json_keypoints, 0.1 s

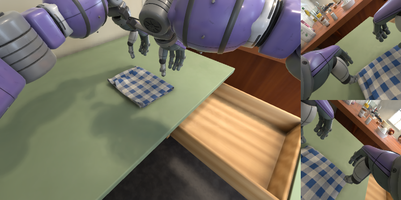R 632 -13 879, -3 1 -100, 87 -50 -3, 42, tips 15 18 124, 21 75 125, 4 75 125, -13 76 122. L 727 109 884, -7 6 -100, -73 68 9, 43, tips 15 -18 124, 21 -76 126, 4 -76 125, -13 -76 122. Base. Head 6 46. Camera 207 8 1151, 69 7 -72, 10 -100 0
{"right": {"points": [635.8, -14.2, 998.5, 605.1, 2.5, 879.7, 658.7, -28.1, 877.6], "thumb": [14.8, 18.4, 124.2], "index": [21.4, 75.4, 125.4], "middle": [4.1, 74.9, 125.1], "ring": [-12.9, 75.6, 121.6]}, "left": {"points": [735.4, 101.4, 1003.9, 704.0, 130.0, 887.4, 749.7, 87.4, 881.5], "thumb": [15.3, -18.1, 124.1], "index": [21.0, -75.8, 125.9], "middle": [3.6, -76.0, 125.0], "ring": [-12.6, -76.1, 121.8]}, "base": [0.0, 0.0, 0.000], "head": [0.100, 0.800]}

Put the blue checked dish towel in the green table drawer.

{"right": {"points": [641.3, -10.6, 973.5, 610.0, 7.8, 855.0, 662.7, -24.1, 852.2], "thumb": [14.9, 18.9, 124.2], "index": [21.4, 75.5, 125.4], "ring": [-12.9, 75.8, 121.6]}, "left": {"points": [739.0, 99.1, 980.8, 707.3, 128.6, 864.6, 752.7, 85.6, 858.3], "thumb": [15.4, -17.9, 124.1], "index": [20.9, -75.7, 125.9], "middle": [3.7, -76.3, 125.0], "ring": [-12.7, -76.6, 121.7]}, "head": [0.097, 0.800]}
